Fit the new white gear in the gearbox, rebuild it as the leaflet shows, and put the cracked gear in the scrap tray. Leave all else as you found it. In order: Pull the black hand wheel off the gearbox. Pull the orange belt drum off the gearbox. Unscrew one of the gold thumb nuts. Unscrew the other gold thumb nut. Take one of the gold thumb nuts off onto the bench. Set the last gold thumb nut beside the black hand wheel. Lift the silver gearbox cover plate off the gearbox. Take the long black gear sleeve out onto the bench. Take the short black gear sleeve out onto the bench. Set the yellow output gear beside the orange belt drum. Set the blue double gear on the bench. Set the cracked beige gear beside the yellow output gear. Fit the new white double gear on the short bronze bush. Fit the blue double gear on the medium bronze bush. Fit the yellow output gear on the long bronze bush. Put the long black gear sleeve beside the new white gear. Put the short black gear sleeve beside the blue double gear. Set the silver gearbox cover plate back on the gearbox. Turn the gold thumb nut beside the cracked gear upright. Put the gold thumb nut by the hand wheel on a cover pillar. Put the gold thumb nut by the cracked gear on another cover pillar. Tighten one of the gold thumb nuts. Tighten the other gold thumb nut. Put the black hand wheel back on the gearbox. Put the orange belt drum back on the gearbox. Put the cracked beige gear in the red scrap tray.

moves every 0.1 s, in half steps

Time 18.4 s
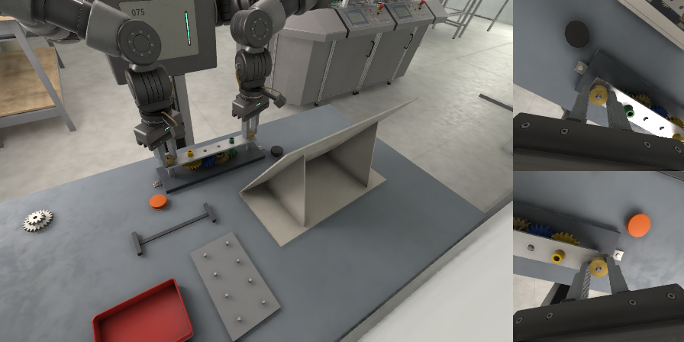C545 R447620374500600500460500408027e395519363 L501620407500600500447500415027e539527449

R496500501501372502500e505480511 L500500500500372500500e507512502
R496500499501374502500 L500500500500372500500e499492502
R496500499501372502500 L500500500498372501500e499492502
R496500499501374502500e498500499 L500500500500374500500
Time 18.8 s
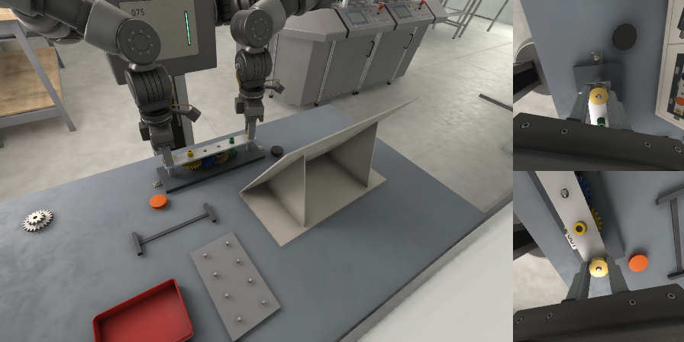C545 R447620374500600500547500412027e396515365 L501620407500600500534500406027e539528449

R495500497501374502500 L500500500500374500500e501498502
R495500497501374502500 L500500500500374500500e499492502
R495500497501372502500e499504496 L500500500500372500500
R495500497501374502500 L500500500500374500500
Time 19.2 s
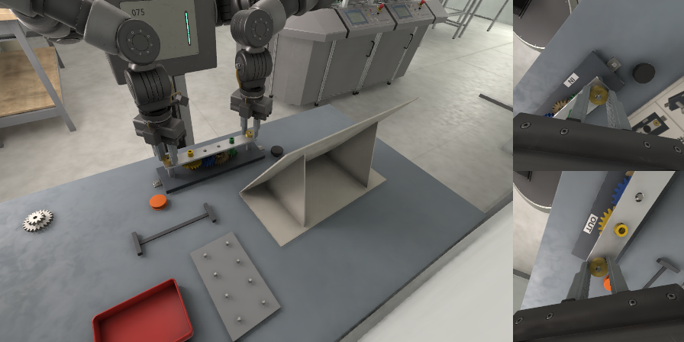C545 R447620374500600500598500481027e395515365 L501620407500600500595500468027e539528449

R497500497501382502500 L500500500500380500500
R497500497498424501500 L500500500500424500500e504506501
R497500497498468501500 L500500500500468500500
hold
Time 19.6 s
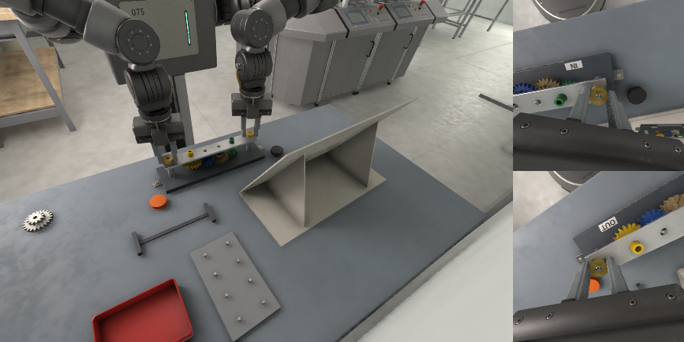C545 R447620374500600500596500527027e396515365 L501620407500600500599500513027e540530449

hold
R500500500500500500500
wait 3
R499500498500524500514 L500500500500522500515
R499500496500550500510 L500500500500548500510
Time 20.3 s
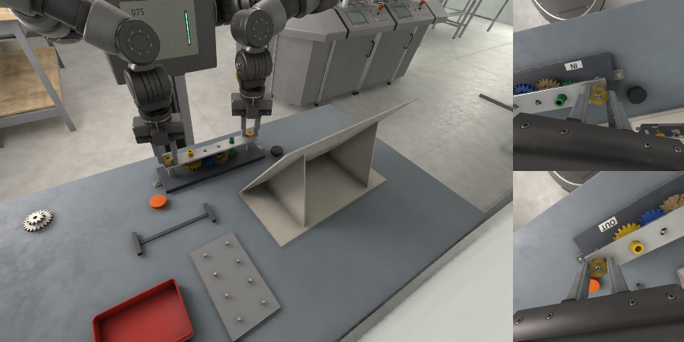C545 R447620374500600500597500522028e396515365 L501620407500600500600500508027e540530449

R497500497500584500500 L500500500500582500500
R498500499499610502500 L500500500500610500500e494484502
R500500500498622501500 L500500500500622500500
R502500501500626500500e496512493 L498498501500626500500
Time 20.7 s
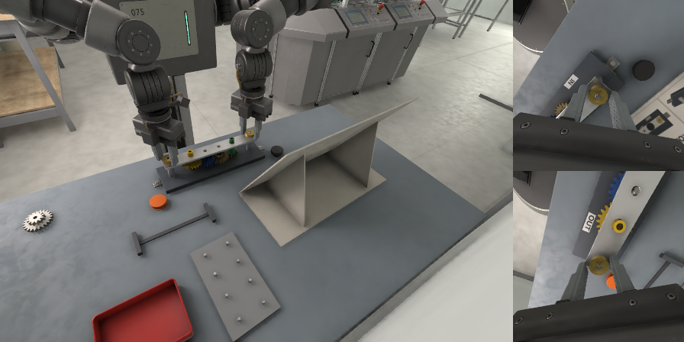C545 R446620373499600500589500454037e395518363 L501620407500600500581500442037e539527449

R501500502500628500500 L500498500500628500500
R500498500500626500500 L500500500500626500500e490480501
R500500500500624500500 L500500500500626500500
R498500501500626500500 L500500500500628500500
